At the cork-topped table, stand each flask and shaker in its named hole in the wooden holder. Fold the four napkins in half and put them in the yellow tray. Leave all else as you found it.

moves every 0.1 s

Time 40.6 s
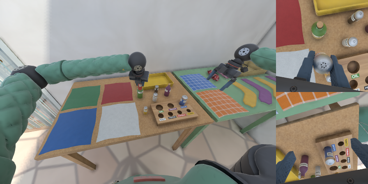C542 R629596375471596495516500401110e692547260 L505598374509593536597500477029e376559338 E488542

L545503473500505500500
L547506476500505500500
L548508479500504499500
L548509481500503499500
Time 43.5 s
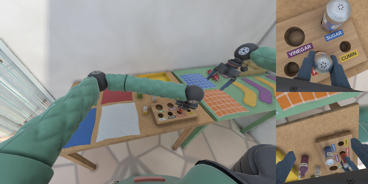C542 R628596375471596495516500401110e691547260 L575627349515593535592499461029e442573351 E488542

L499500498
L498502498501500501500
L498502498
L499502498
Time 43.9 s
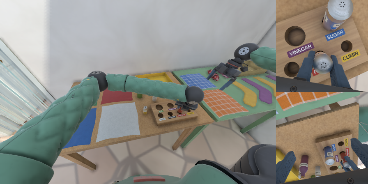C542 R628596375471596495516500401110e691547260 L574628349514592535592501461029e442573351 E488542

L500502499
L499502499
L499502499
L499502499
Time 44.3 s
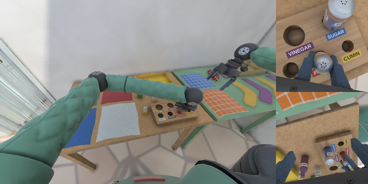C542 R628596375471596495516500401110e691547260 L574630349514592535592501461029e442574351 E488542

L499502499
L499502499
L500502499
L500502499
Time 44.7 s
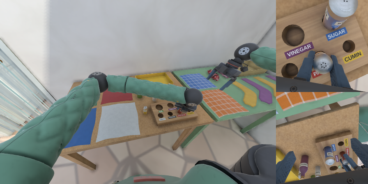C542 R628596375471596495516500401110e691547260 L574632349514592535592501461029e442575351 E488542

L499502498
L499502498
L499502499
L499502499
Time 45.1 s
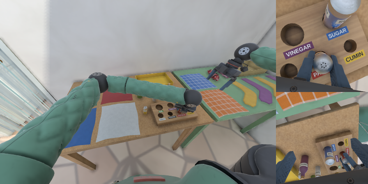C542 R628596375471596495516500401110e691547260 L574634349514592535592501461029e442576351 E488542

L499502499
L500502499
L500502499
L499502498
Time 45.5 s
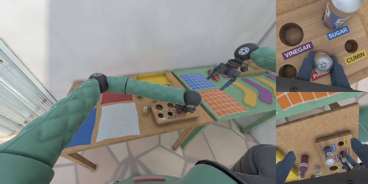C542 R628596375471596495516500401110e691547260 L574635349514592536592501461029e442576351 E488542

hold
L499498499
hold
hold
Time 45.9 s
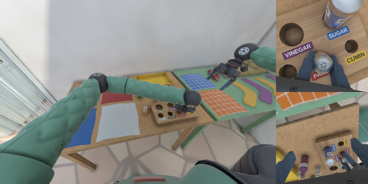C542 R628596375471596495516500401110e691547260 L574635349514592535592501461029e442576351 E488542

hold
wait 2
L499499498500500500519
hold
hold
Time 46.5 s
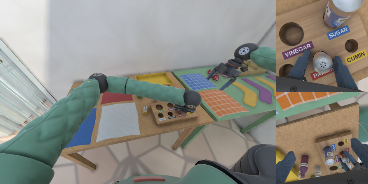C542 R628596375471596495516500401110e691547260 L574635349514592535592501461048e442576351 E488542

hold
hold
hold
L499493499
L499488498
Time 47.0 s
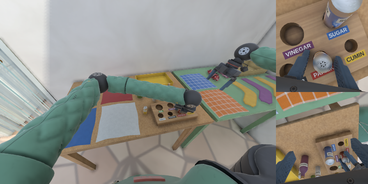C542 R628596375471596495516500401110e691547260 L574633349514593535592501461048e442576351 E488542

L499481497
L498475497
L496468497
L493464496e498486502
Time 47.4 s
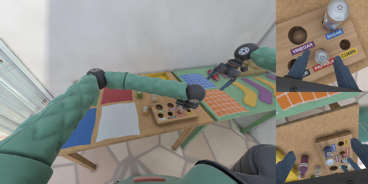C542 R628596375471596495516500401110e691547260 L573624348514592535592501461048e442570352 E488542

L486468496e489490502
L477475497499500500500
L465485498498500500500
L456493499497500501500
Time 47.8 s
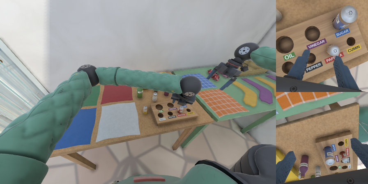C542 R628596375471596495516500401110e691547260 L561613347514593534592500461048e432565352 E488542

L452499499497500501500
L451501499497500501500e456506494
L451502498497500502500e456508492
L451501498497500502500
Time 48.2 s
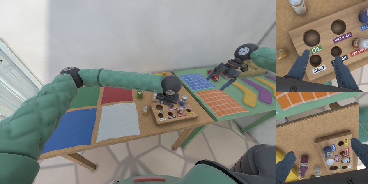C542 R628596375471596495516500401110e691547260 L541615347513595529592500461048e412567350 E488542

L451501499497500501500
L452502499497500501500
L452503500497500501500
L456506501498500501500
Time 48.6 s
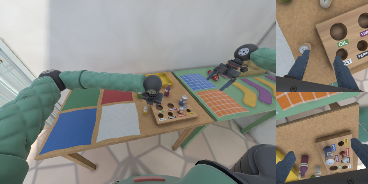C542 R628597375471596495516500401110e691547260 L522616347512596526592499461048e390567343 E488542

L467515502498500501500
L479523504
L490530507
L498534508
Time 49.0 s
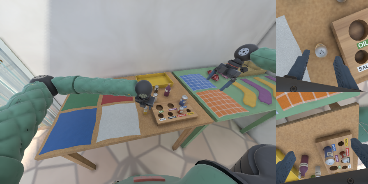C542 R629597375471596495516500401110e692547260 L512628350511597524592499461048e381572339 E488542

L502531507
L502524505
L501517503
L501511502
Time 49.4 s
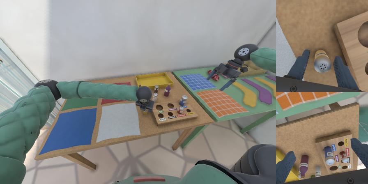C542 R629597375471596495516500401110e692547260 L513638352511597524592499461048e381579338 E488542

L500504500
hold
L499499499
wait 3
L500498499500500500495
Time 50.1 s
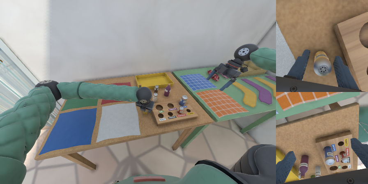C542 R629597375471596495516500401110e692547260 L513639353511597524592499461048e381579338 E488542

hold
hold
hold
hold
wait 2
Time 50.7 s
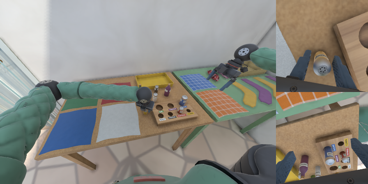C542 R629597375471596495516500401110e692547260 L514639353511597524592499461043e382579338 E488542

L499499499500500500495
hold
L499499499500500500495
hold
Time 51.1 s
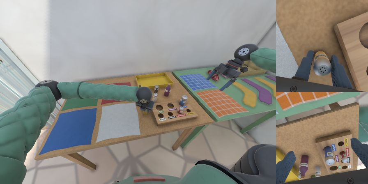C542 R629597375471596495516500401110e692547260 L513639353511597524592499461033e382579338 E488542

L499498499500500500495
hold
L500499499500500500495
hold
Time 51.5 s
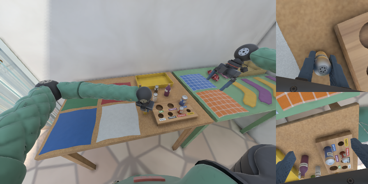C542 R629597375471596495516500401110e692547260 L513639353511597523592499461026e382579338 E488542

L500499498500500500495
hold
L499499499
Le502506500
hold
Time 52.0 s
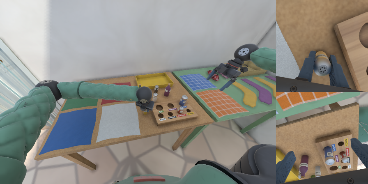C542 R629597375471596495516500401110e692547260 L513639353511597523592499461026e382580338 E488542

hold
L500494499
L500488499
L499480499
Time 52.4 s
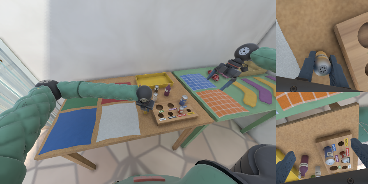C542 R629596375471596495516500401110e692547260 L513637353511597523592499461026e382578338 E488542

L499473498
L499465498
L501460499
L506459499
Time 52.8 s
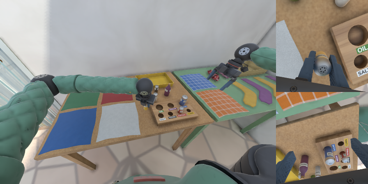C542 R629596375471596495516500401110e692547260 L514623352511597523592499461026e382570339 E488542

L514464499500499500500
L527476499500498500500
L539486499501496500500
L547494498501496500500
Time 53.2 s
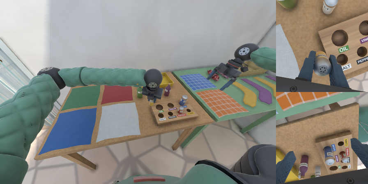C542 R629596375471596495516500401110e692547260 L522613353510597523593499463026e394564345 E488542

L550497498500496500500
L550498498500496500500e557506513
L549497498501496499500
L548497498501497499500
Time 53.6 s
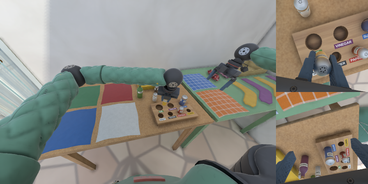C542 R628596375471596495516500401110e691547260 L546612352508597524595500470026e416565351 E488542

L549497498500497499500
L549497498500496500500
L549497498500496500500
L549497498501496499500e553502499
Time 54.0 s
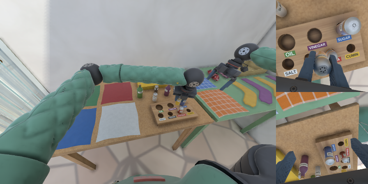C542 R628596375471596495516500401110e691547260 L568611352506597524597500475026e439563353 E488542

L548498498501496499500e553506496
L544501498500497499500
L539505498500497499500
L526517499
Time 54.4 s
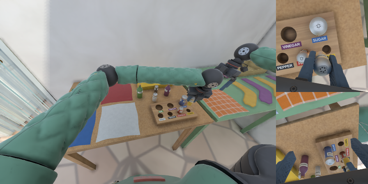C542 R628596375471596495516500401110e691547260 L587613352505597525598499480026e459564351 E488542

L514525500501499500500
L505527501
L500524500e505517497
L499518499e504517497
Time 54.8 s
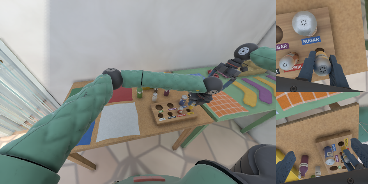C542 R628596375471596495516500401110e691547260 L592624352505597525598500481026e463569350 E488542

L499513499e503511498
L499505499e505506498
Le503503499
hold
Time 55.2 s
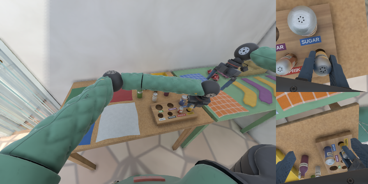C542 R628596375471596495516500401110e691547260 L591628353505597525598500481026e462571349 E488542

hold
hold
L499500500
L499501501500501500500
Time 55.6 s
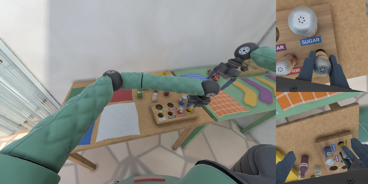C542 R628596375471596495516500401110e691547260 L591628353505597525598500481026e462571350 E488542

L499502501
L499502500
L499502499
L499502498
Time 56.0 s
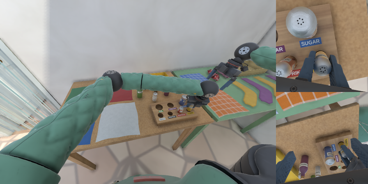C542 R628596375471596495516500401110e691547260 L591629353505597525598500480026e462572349 E488542

L499502498
L499502499
L499502499
L499502499
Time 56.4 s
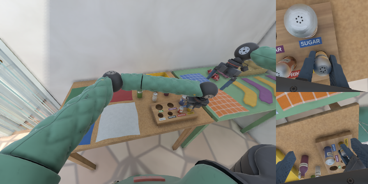C542 R628596375471596495516500401110e691547260 L591631353505597525598500480026e462572349 E488542

L499502499
L500502499
L500502499
L499501499
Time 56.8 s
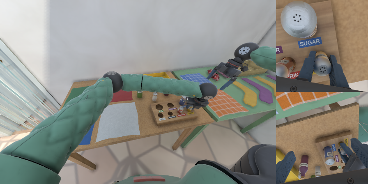C542 R628596375471596495516500401110e691547260 L591633353505597525598500480026e462573349 E488542

L499501499
L499502499
L499502499
L499502499
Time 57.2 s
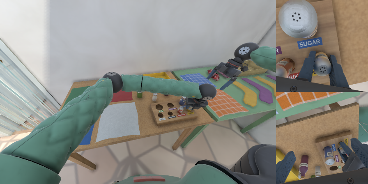C542 R628596375471596495516500401110e691547260 L591634353505597525598500480026e462574349 E488542

L500502498
L500502498
hold
L499498499
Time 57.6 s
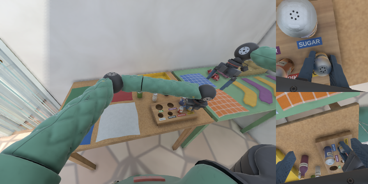C542 R628596375471596495516500401110e691547260 L591635353505597526598500480026e463574349 E488542

hold
hold
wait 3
L499498499500500500518
hold
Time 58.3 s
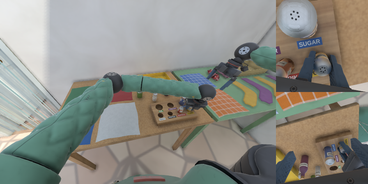C542 R628596375471596495516500401110e691547260 L591635353505597525598500480026e462574349 E488542

hold
hold
hold
hold
L499494498
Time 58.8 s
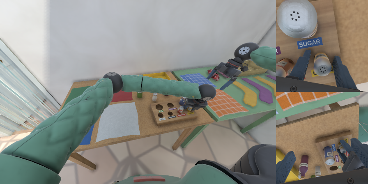C542 R628596375471596495516500401110e691547260 L591635353505597525598500480044e462574349 E488542

L499488498
L499480498
L499474498
L499466497
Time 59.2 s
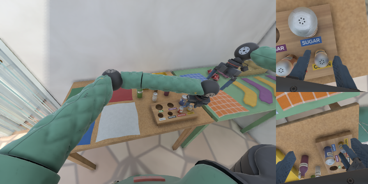C542 R628596375471596495516500401110e691547260 L591626353505597525598500480044e462570350 E488542

L497461498e503487501
L490462501500500499500
L481471505500500499503
L469482513
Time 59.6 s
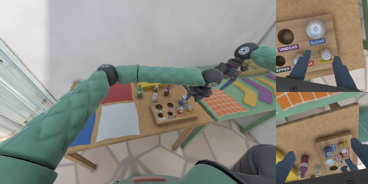C542 R628596375471596495516500401110e690547260 L585612355506597525598499480044e457563351 E488542

L460493518500501500505
L455499520
L454501520500500501508e459504502
L454502520500500501500e460506500
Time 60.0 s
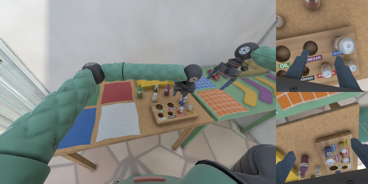C542 R628595375471596495516500401110e691547260 L569611362506597525598499480052e439562353 E488542

L454502521e459506498
Re500500504 L454502521500501500500
L453504521500501500505
L454504521
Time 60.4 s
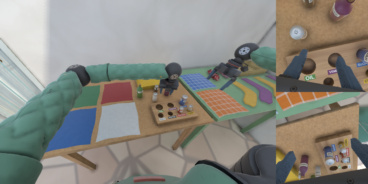C542 R628596375471596495516500401110e691547260 L549614372507597525598499478057e419565351 E488542

L457504521
L464514519
L477522516500501501500
L489531514
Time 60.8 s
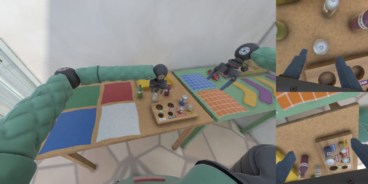C542 R628596375471596495516500401110e692547260 L534622382506597525597500477057e406567348 E488542

L497535511
L501532507
L501525505
L501518504
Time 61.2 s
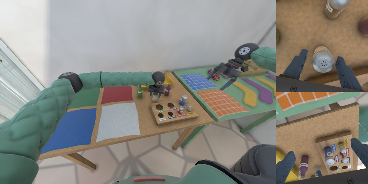C542 R628596375471596495516500401110e691547260 L534635385506597525597500477057e406573347 E488542

L500511502
L499505500
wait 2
L500498499
hold
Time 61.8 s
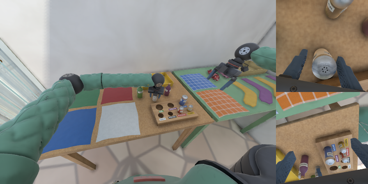C542 R628596375471596495516500401110e691547260 L534638386506597525597500477057e407575347 E488542

hold
L499498499500500500495
hold
hold
hold
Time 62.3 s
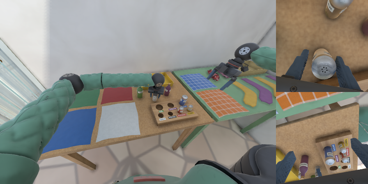C542 R628596375471596495516500401110e691547260 L534638386506597525597500477052e407575347 E488542

L499498499500500499495
hold
L499499499500500500495
hold
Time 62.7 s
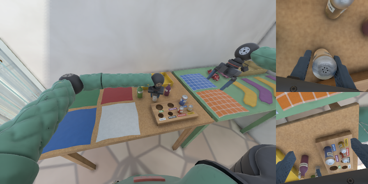C542 R628596375471596495516500401110e691547260 L534638386506597525597499477042e407575347 E488542

L500498499501500500495
hold
L499499499500500500495
L499499498
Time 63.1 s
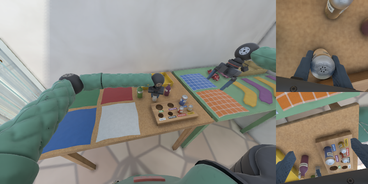C542 R628596375471596495516500401110e691547260 L534638386506597525597499477035e407575347 E488542

L499499499500500500495
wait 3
L500495499
L500489499
L499481499
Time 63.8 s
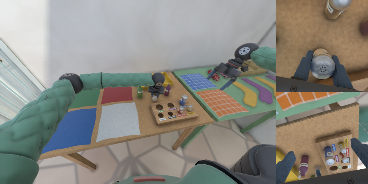C542 R628596375471596495516500401110e691547260 L534636386506597525597499477035e407574347 E488542

L499476498
L500470496e503492502
L500468493
L501473484
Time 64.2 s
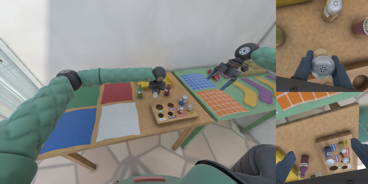C542 R628596375471596495516500401110e691547260 L534624385506597525597499477035e406569348 E488542

L502480474
L504489464
L504494457
L505498455
